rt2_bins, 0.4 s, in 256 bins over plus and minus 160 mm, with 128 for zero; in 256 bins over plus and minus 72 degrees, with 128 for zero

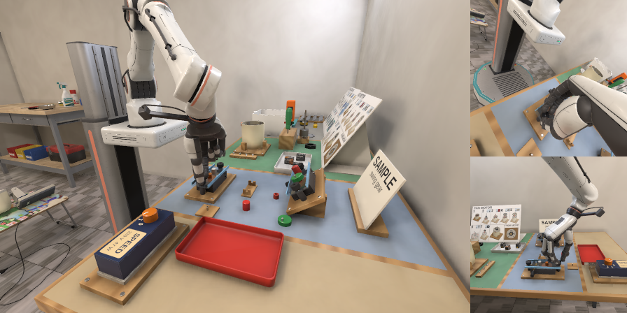R 487 -300 74, 0 -1 -100, -41 91 -1, 13, tips 21 50 175, 33 81 176, 9 88 177, -14 56 90, -30 55 81. Base. Camera 775 -805 340, -31 89 -34, 95 32 -3

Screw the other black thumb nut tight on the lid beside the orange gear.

0 129 128 127 128 128 129 198 128 127 128 128 131 128 128 128 128 128 129 130 127 129 130 128 128 128
